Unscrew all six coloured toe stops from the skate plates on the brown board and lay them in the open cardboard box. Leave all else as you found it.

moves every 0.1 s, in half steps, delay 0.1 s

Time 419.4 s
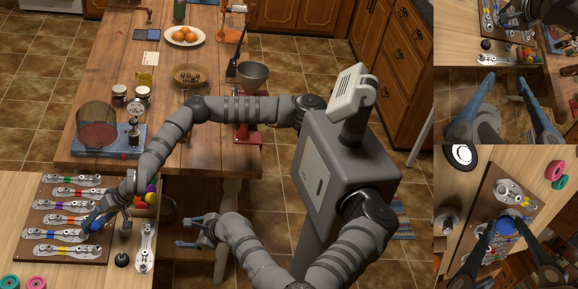C541 R429834523442582500442459430046e510757591 L505809500448570548527460588053e570736396

R498498500586378502500e498476496
R498498500586378502500e498478496
R498498500586376502500e498480496
R498498500586376502500e498480496
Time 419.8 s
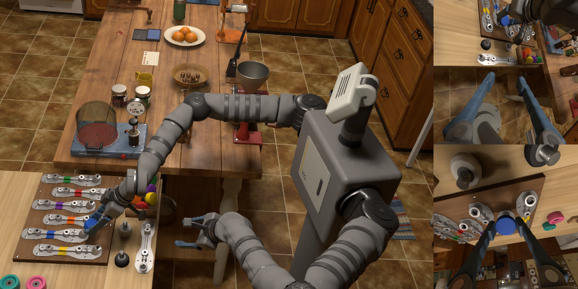C541 R429834523442582500507504400046e510754590 L505809500448570548527460588053e570736396

R498498500586376502500e498480496
R498498500584376501500e498482496
R498496500586376502500e500482496
R500496500586376502500e500482496
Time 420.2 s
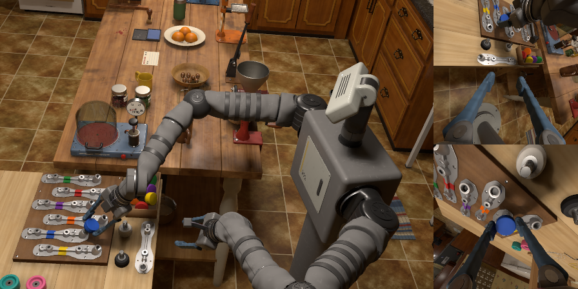C541 R429834523442582499567547443046e510750589 L505809500448570548527460588053e570736396

R500496500586376502500e500484496
R500496500586376502500e501484494
R500496500586378502500e501484494
R500494500586378502500e501484492
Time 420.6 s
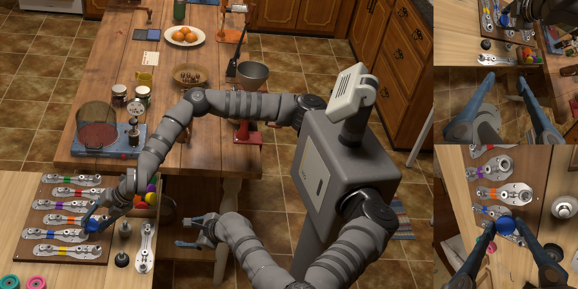C541 R429834523443582499579555527046e510748588 L505809500448570548527460588053e570736396

R500494500586378502500e501484492
R500494500586376502500e501484492
R500494500586376502500
R502492500586376502500
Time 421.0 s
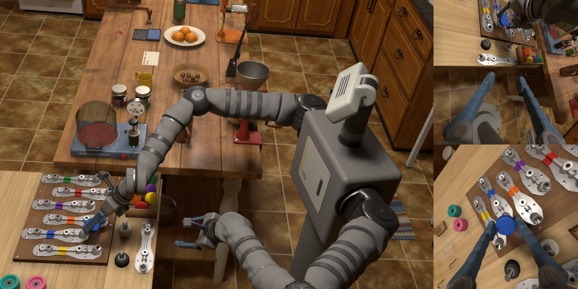C541 R429834523443582499533524591046e510746587 L505809500448570548527460588053e570736396

R502492500586376502500
R502492500586376502500
R502492500586376502500e501484492
R502492500586376502500e501482492
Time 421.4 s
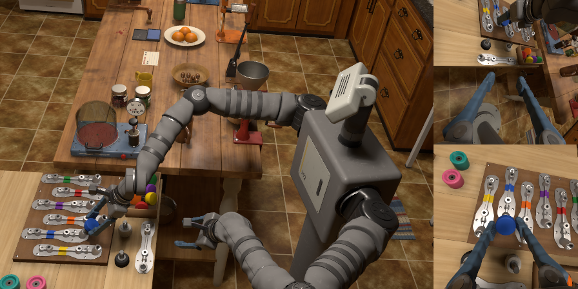C541 R429834523444583500463475590046e510744586 L505809500448570548527460588053e570736396

R502492500586376502500e501482492
R502492500580384501500e500486496
R502492500558416501500
hold
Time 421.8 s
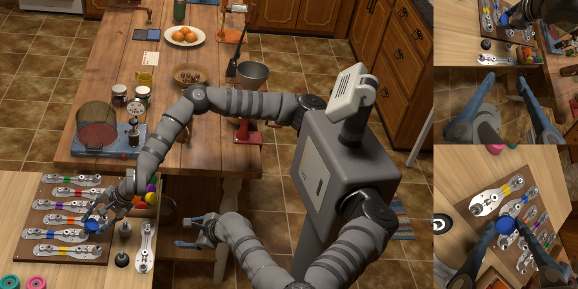C541 R429834523443582500421445526046e510742584 L505809500448570548527460588053e570736396

hold
hold
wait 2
R502492498498502502510
R502492498492510501500
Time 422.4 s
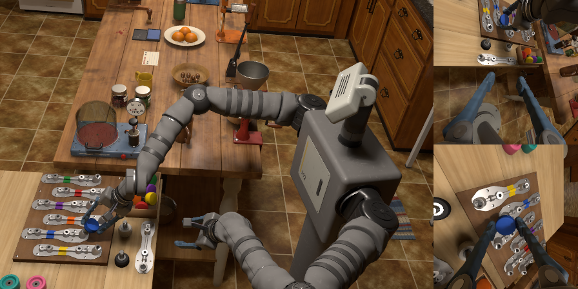C541 R429834523443582500418443512046e510742584 L505809500448570548527460588053e570736396

R502494500468544501500
R502494500442582501500
R502494500422610499500e499504506
R502506502416622497500e500508504
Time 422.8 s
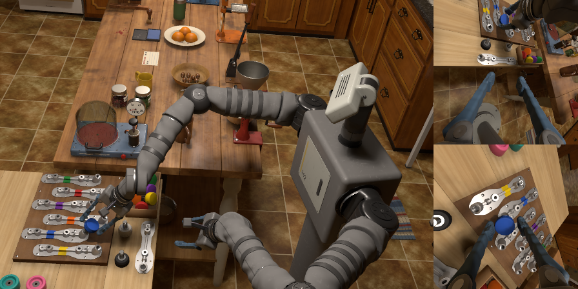C541 R429832523442582500424447537056e510742585 L505809500448570548527460588053e570736396

R500506500412624498500e500510502
R500504500412626498500e500512504
R500504500412626498500e499512506
R500504500412626498500e499512506
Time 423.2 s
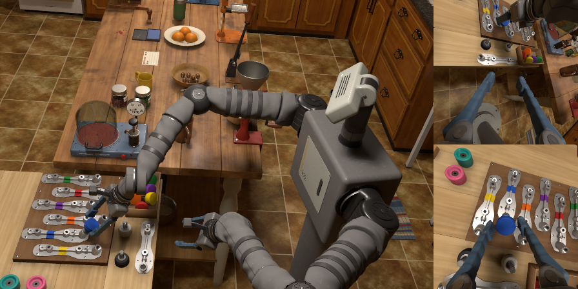C541 R429833523443582499474483595056e510743585 L505809500448570548527460588053e570736396

R500504500412626498500
R500502500414626498500
R498502500414626498500
R498500500414626500500e499512506
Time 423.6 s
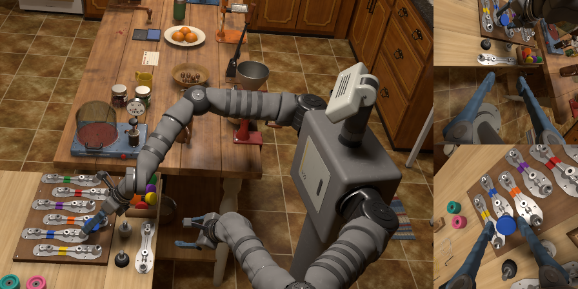C541 R429833523444583499545532584056e510746587 L505809500448570548527460588053e570736396

R498502502412626500500e499512506
R500500500412626500500e499510508
R500500500412626498500e501514508
R500500500412624498500e501516508
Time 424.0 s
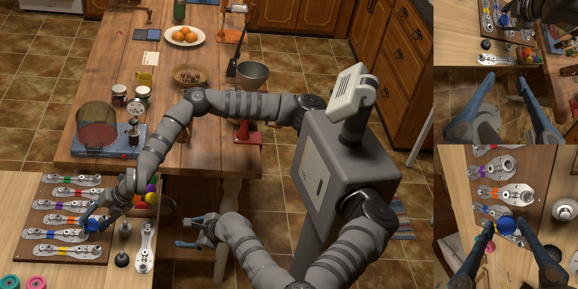C541 R429834523443582499581557509056e510748588 L505809500448570548527460588053e570736396

R500500500412624498500e501516506
R500502500412626498500e501516506
R500500500412626500500e502516504
R500500500412626500500e502518504
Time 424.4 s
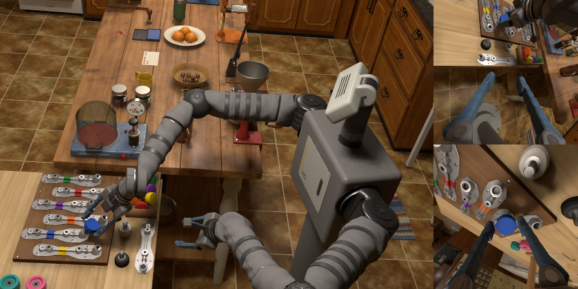C541 R429834523442582499557539428056e510750589 L505809500448570548527460588053e570736396

R500500500412626500500e501520506
R500502500412626498500e502520504
R500500500412626498500e502520504
R500500500412624498500e502520504
